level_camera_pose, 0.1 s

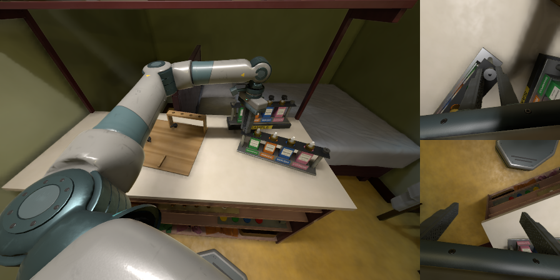R 449 296 77, 0 100 0, -83 0 56, 128. L 168 422 512, 0 100 0, -38 0 92, 25. Base. Head 34 44. Camera 554, 0 70 72, 100 0 0
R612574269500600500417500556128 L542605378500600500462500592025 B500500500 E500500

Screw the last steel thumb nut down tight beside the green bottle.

L542606378500600500462500593013
